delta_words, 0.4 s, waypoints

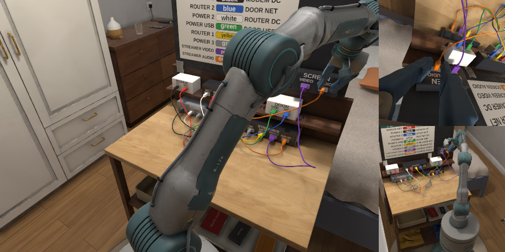R 427 371 760, -2 90 43, -85 -24 47, 22. Base. Camera 645, -3 56 83, 100 5 0

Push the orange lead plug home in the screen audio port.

R down 4 away 3 tipaway 0 open 3 B500500500
